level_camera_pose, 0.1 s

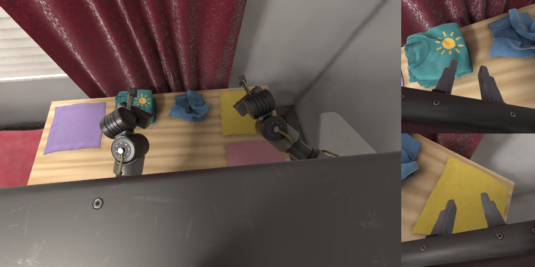R 178 613 426, 0 78 63, 74 -42 52, 43. L -225 603 367, 4 75 66, 90 26 -35, 37. Base. Camera 1616, 0 91 40, 100 0 0
R544653357500578563574458552043 L444651342504575566590526465037 B500500500

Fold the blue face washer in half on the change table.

R544653356 L451652343509577563593516467037
